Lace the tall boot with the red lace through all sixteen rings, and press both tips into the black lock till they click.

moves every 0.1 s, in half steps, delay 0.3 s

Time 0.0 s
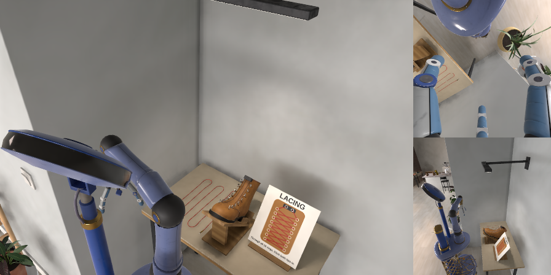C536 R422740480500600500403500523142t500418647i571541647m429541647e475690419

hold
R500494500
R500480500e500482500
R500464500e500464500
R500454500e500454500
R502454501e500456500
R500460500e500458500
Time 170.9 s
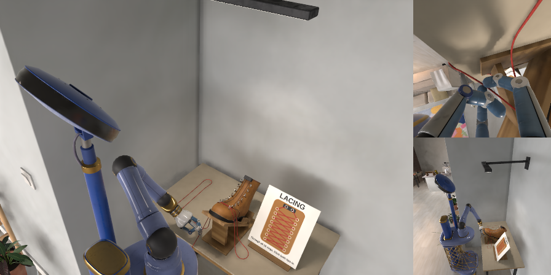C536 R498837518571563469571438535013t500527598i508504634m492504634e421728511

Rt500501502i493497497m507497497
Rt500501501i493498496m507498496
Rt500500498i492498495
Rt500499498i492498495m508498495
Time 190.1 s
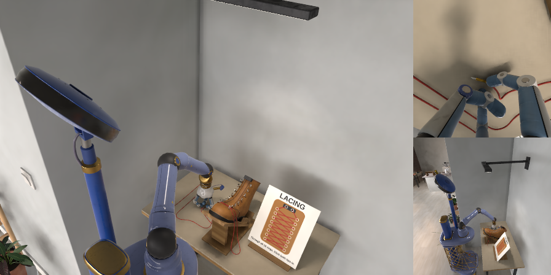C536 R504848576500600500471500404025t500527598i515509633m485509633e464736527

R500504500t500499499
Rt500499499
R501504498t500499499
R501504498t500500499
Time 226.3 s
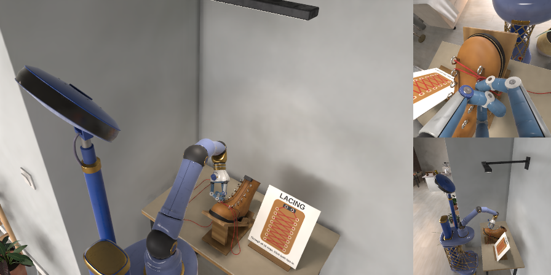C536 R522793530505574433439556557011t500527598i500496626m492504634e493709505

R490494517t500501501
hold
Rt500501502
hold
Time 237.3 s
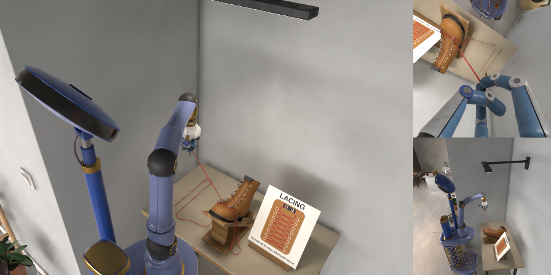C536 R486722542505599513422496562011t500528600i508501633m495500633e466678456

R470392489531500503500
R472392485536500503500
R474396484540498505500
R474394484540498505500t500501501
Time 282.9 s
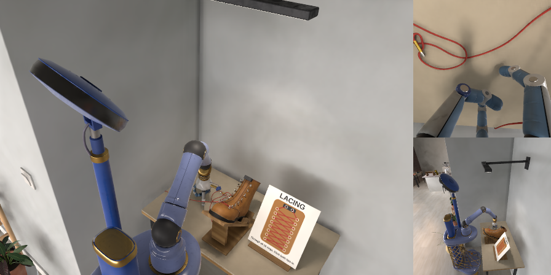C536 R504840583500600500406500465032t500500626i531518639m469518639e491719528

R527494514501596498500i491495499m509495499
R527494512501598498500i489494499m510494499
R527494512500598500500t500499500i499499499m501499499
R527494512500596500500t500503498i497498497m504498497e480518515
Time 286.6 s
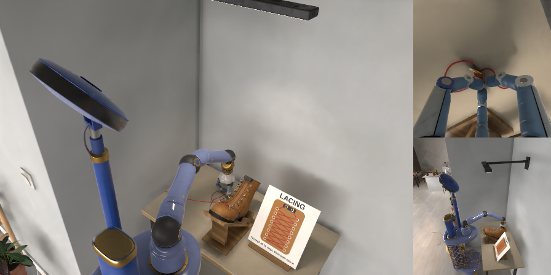C536 R534842597500600500595500468007t500497630i513507633m487508633e486748540

Rt500509493
Rt500508493
Rt500508492
Rt500508492
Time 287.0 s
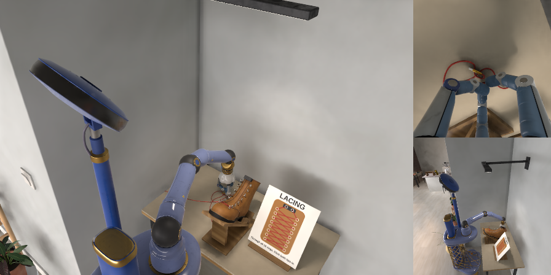C536 R534842597500600500595500468010t500509621i513507633m487508633e486748540

R500500500t500507492
R497508503t500507492
R492518507t500506491
R490522508500502500500t500506491
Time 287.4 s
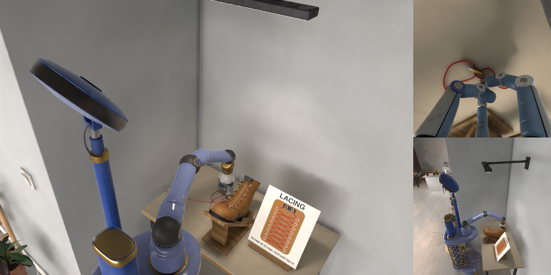C536 R534842597500600500595500468016t500517612i513507633m487508633e486748540

R490520507t500506492
R493516506t500504494
R497514503
R499508502t500501499
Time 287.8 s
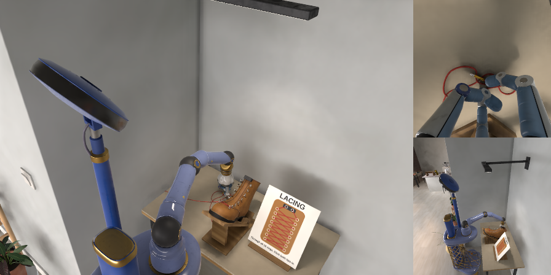C536 R532846599500600500594500467021t500525602i513507633m487508633e486751541

hold
Rt500501502
Rt500500501
Rt500499499
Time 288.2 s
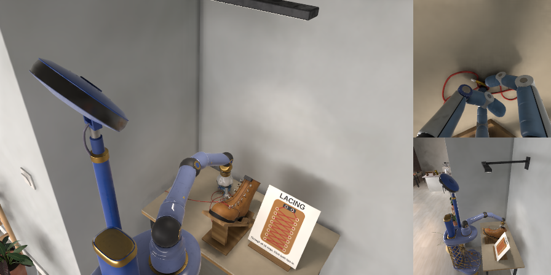C536 R531848600500600500594500467023t500527599i513507633m487508633e486753541

Rt500499499
Rt500499499
Rt500500498
Rt500500499
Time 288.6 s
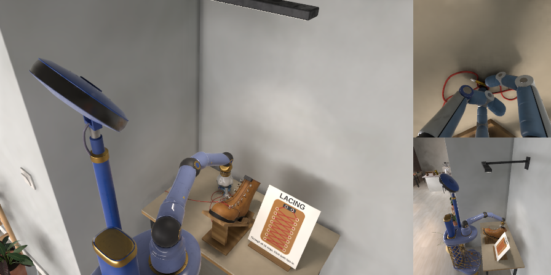C536 R531848600500600500594500467022t500527599i513507633m487508633e486753541

R500502500
Rt500500501
R501502503
R501502503t500501502
Rt500501501
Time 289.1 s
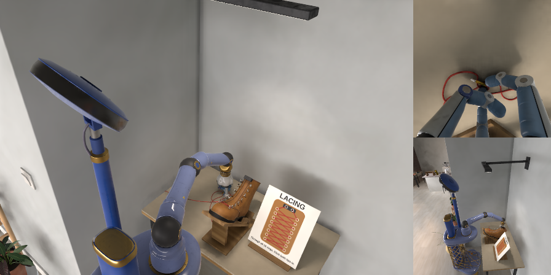C536 R531848600500600500594500467022t500527598i513507633m487508633e486753541

Rt500500498
Rt500499499
R500502500t500499499
Rt500499500i496498501m503498501
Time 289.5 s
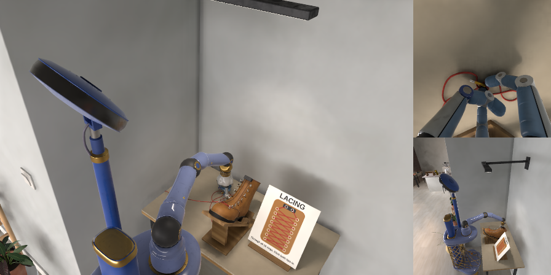C536 R532848600500600500594500467023t500528600i513507633m487508632e486754541

hold
Rt500501500i496498500m504498501
Ri495497498m504498499
Rt500501501i495497498m505498499
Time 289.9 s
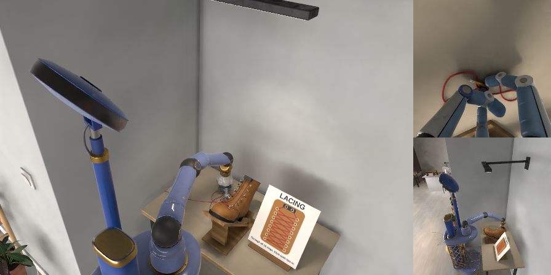C536 R532848600500600500594500467020t500527598i512506633m488507633e486754541

Rt500500502i495497498m505497499
Ri495497497m505497498
Rt500499498i495498497m505497498
Rt500499499i494498497
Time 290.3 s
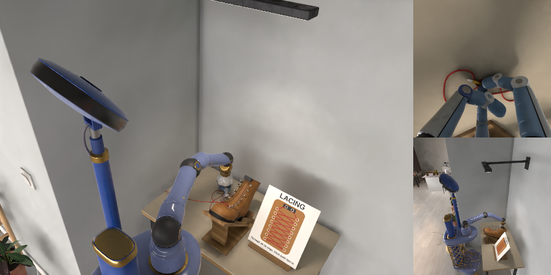C536 R532848600500600500594500467013t500528599i507503632m493504632e486754541

Rt500499498i494498497m505498497
Rt500500499m506498497
hold
Rt500501500i494498496
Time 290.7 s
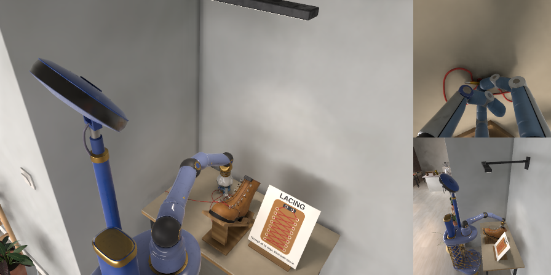C536 R532848600500600500594500467009t500526598i505501631m494502632e486754541

Rt500501501
Rt500501502
Rt500500502m506499496
hold
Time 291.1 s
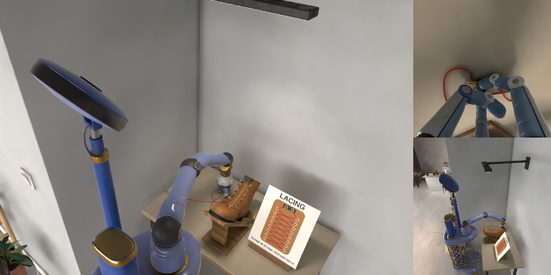C536 R532848600500600500594500467009t500527598i505500631m494501632e486754541

Rt500499499
R500496500i493499496
R500488500
R500478500t500500499
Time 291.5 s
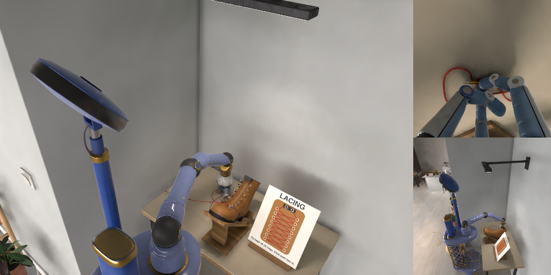C536 R532848600500600500594500467009t500527600i505500631m494501632e486754541

R501474498
R501476498
R500478500t500500501
R500480500
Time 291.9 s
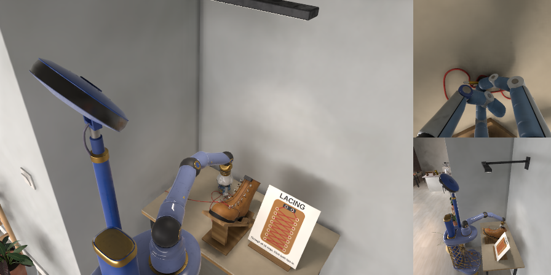C536 R532845600500600500594500467009t500527598i505500631m494500632e486751541

Rt500501502
hold
R500500500t500500498
Rt500499499
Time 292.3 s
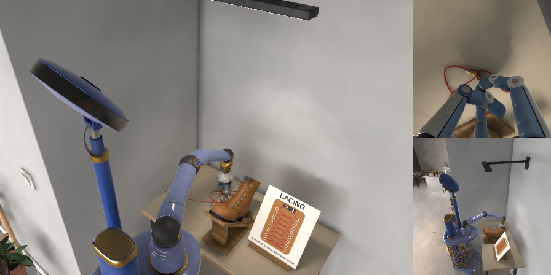C536 R532841600500600500594500467009t500527599i505500631m494500632e485749540

Rt500499499
Rt500499499
Rt500500499
Rt500501500
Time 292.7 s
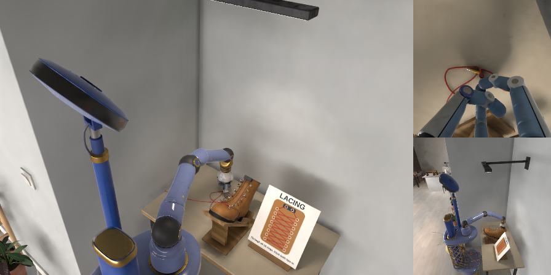C536 R532841600500600500594500467009t500527598i505500631m494500632e485749540

Rt500501501
Rt500501502
Rt500500502
hold
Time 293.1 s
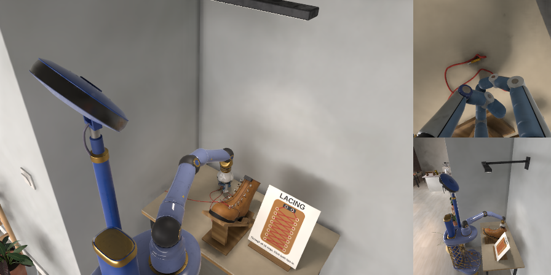C536 R532841600500600500594500467010t500527598i505500631m494500632e485749540

Rt500499499
hold
hold
Rt500500499
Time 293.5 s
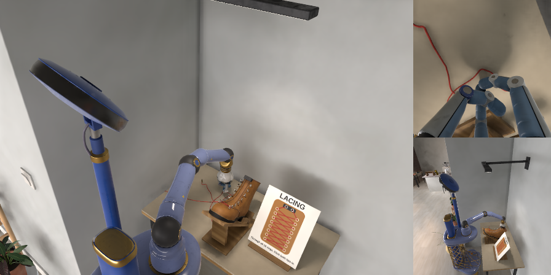C536 R532841600500600500594500467010t500527599i505500631m494500632e485749540

hold
hold
Rt500500501
hold
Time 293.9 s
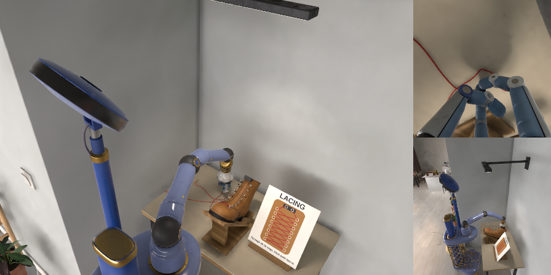C536 R532841600500600500594500467009t500527598i505500631m494500632e485749540

Rt500501502
hold
Rt500500499
Rt500499499
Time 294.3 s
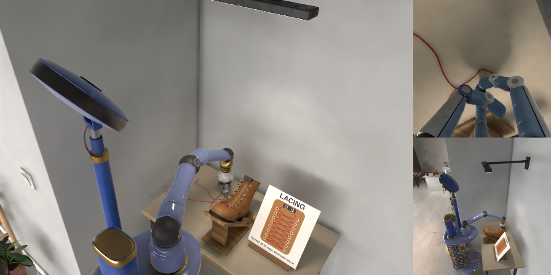C536 R532841600500600500594500467009t500527599i505500631m494500632e485749540

hold
Rt500499499
Rt500500499
Rt500501500
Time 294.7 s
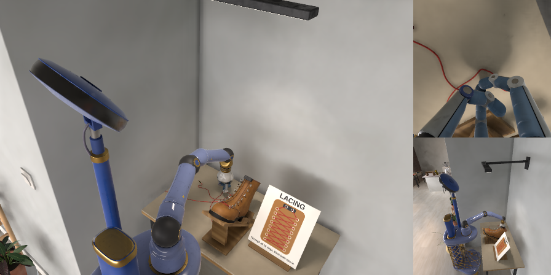C536 R532841600500600500594500467009t500527598i505500631m494500632e485749540

hold
Rt500501502
hold
hold
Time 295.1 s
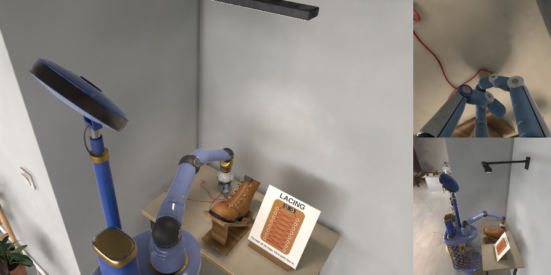C536 R532841600500600500594500467010t500527598i505500631m494500632e485749540

Rt500499499
Rt500499499
hold
Rt500500499
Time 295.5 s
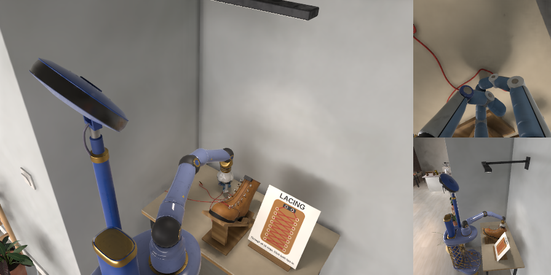C536 R532841600500600500594500467010t500528600i505500631m494500632e485749540

hold
hold
Rt500500501
hold
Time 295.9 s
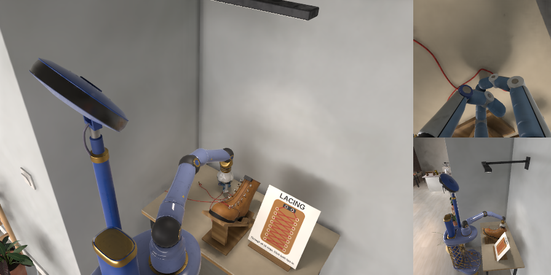C536 R532841600500600500594500467009t500527598i505500631m494500632e485749540

Rt500501502
hold
Rt500500498
Rt500499499
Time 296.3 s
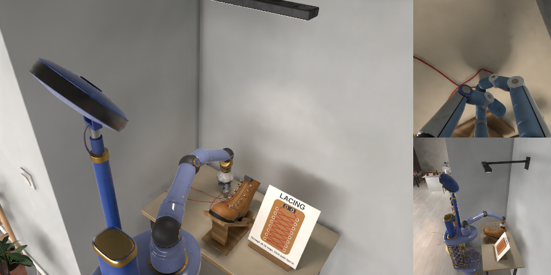C536 R532841600500600500594500467009t500527599i505500631m494500632e485749540

hold
Rt500499499
Rt500500499
Rt500501500
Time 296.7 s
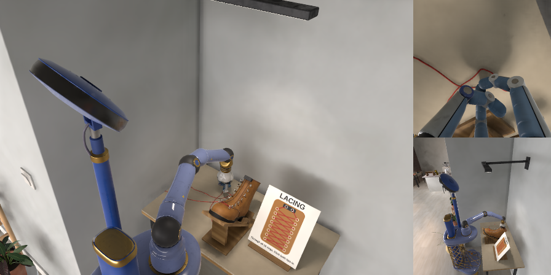C536 R532841600500600500594500467009t500527598i505500631m494500632e485749540

Rt500500501
Rt500500502
Rt500500502
hold
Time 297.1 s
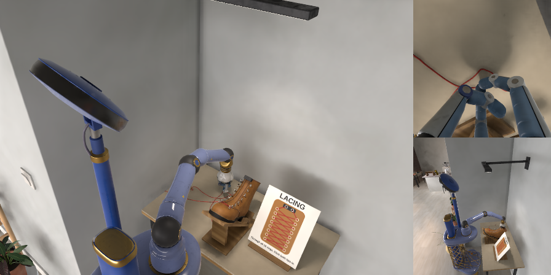C536 R532841600500600500594500467010t500527598i505500631m494500632e485749540

Rt500500498
Rt500499498
hold
Rt500500499
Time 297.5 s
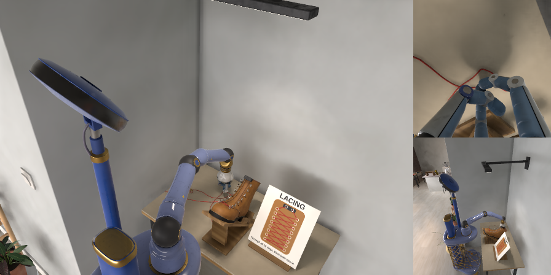C536 R532841600500600500594500467010t500527600i505500631m494500632e485749540

hold
Rt500501500
Rt500500501
Rt500500502
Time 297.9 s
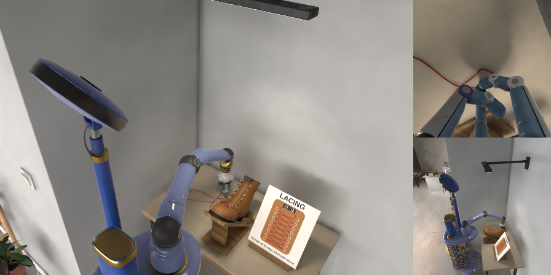C536 R532841600500600500594500467009t500527598i505500631m494500632e485749540

Rt500500502
hold
Rt500500498
Rt500499498
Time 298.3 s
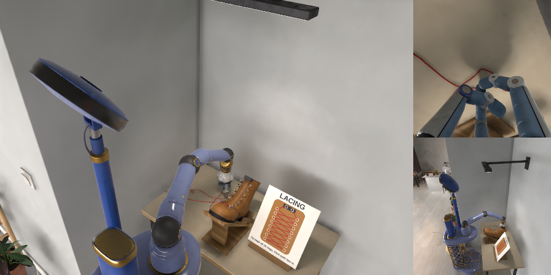C536 R532841600500600500594500467009t500527599i505500631m494500632e485749540

hold
hold
hold
Rt500501500
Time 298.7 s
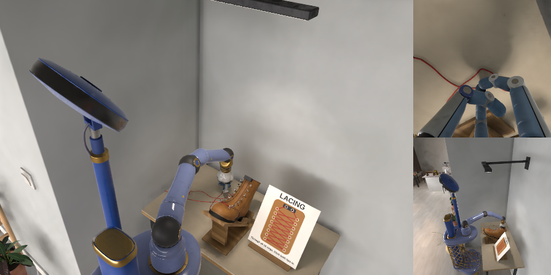C536 R532841600500600500594500467009t500527598i505500631m494500632e485749540

Rt500501501
hold
Rt500501502
hold
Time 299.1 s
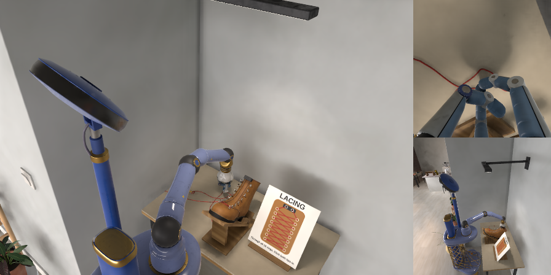C536 R532841600500600500594500467009t500527598i505500631m494500632e485749540

Rt500499499
Rt500499499
hold
Rt500500499
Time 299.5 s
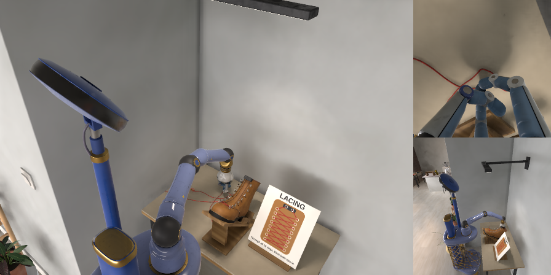C536 R532841600500600500594500467010t500528600i505500631m494500632e485749540

hold
hold
Rt500500501
hold
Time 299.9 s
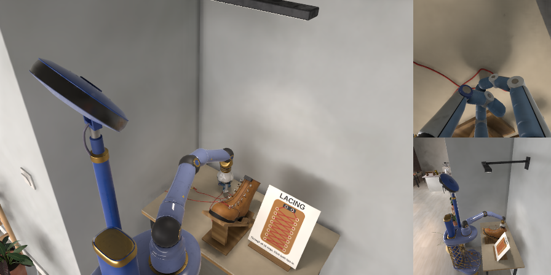C536 R532841600500600500594500467009t500527598i505500631m494500632e485749540

Rt500501502
hold
Rt500500498
Rt500499499
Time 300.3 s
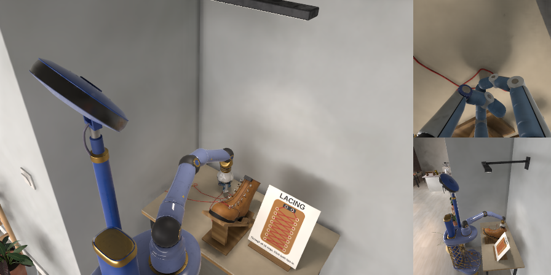C536 R532841600500600500594500467009t500527599i505500631m494500632e485749540

hold
Rt500499499
Rt500500499
Rt500501500
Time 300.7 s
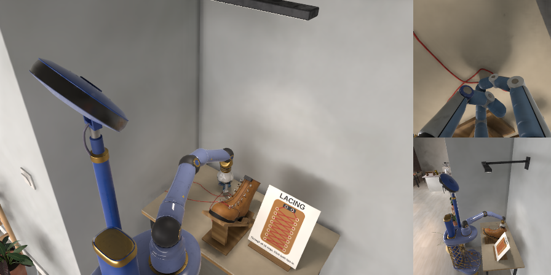C536 R532841600500600500594500467009t500527598i505500631m494500632e485749540

hold
Rt500501502
Rt500500502
hold
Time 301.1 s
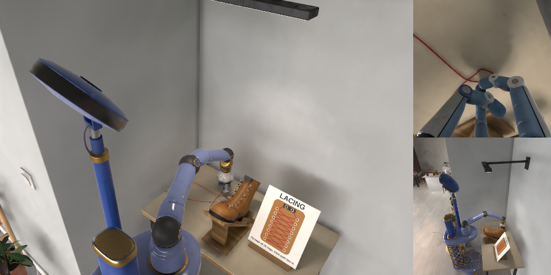C536 R532841600500600500594500467009t500527598i505500631m494500632e485749540

Rt500499499
hold
hold
Rt500500499
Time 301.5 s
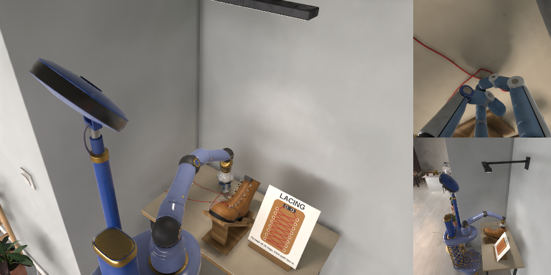C536 R532841600500600500594500467010t500527600i505500631m494500632e485749540

hold
hold
Rt500500501
hold
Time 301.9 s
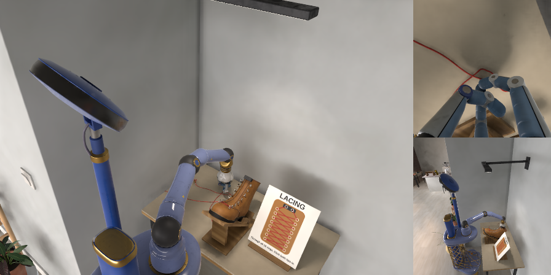C536 R532841600500600500594500467009t500527598i505500631m494500632e485749540

Rt500501502
hold
Rt500500498
Rt500499499
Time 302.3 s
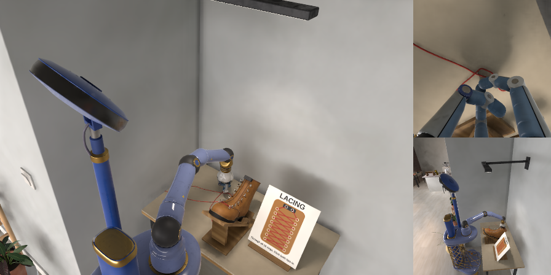C536 R532841600500600500594500467009t500527599i505500631m494500632e485749540

hold
Rt500499499
Rt500500499
Rt500501500
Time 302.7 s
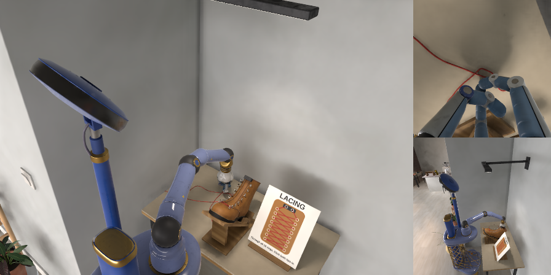C536 R532841600500600500594500467009t500527598i505500631m494500632e485749540

hold
Rt500501502
Rt500500502
hold
